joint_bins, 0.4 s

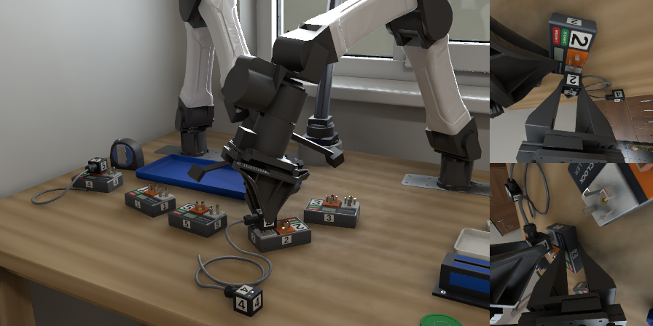R joints 50 19 124 -10 94 -86, 407 27 24, 52 51 -69, -49 -49 -73, 25. L joints 32 29 82 45 85 -13, 446 52 60, 29 -29 -91, 72 69 1, 27. Camera 1159 345 408, -86 -40 -33, -41 91 -2

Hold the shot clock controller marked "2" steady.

128 128 128 126 128 127 51 128 128 129 127 128 128 78
